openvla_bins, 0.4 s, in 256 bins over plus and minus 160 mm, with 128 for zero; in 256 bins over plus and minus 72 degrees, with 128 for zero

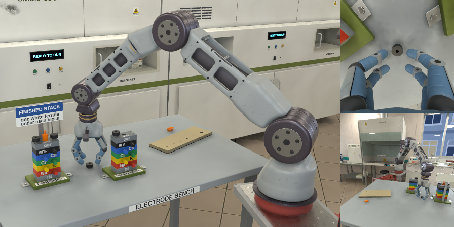R -276 151 1603, -3 89 45, -100 -1 -7, 37, tips 19 -26 147, 18 27 147, -18 25 147, -18 -25 147. Base. Camera 699, 3 -95 -32

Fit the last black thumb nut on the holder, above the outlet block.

128 136 131 128 127 128 12 128 133 128 128 123 128 128 123 128 128 133 128 128 128 128
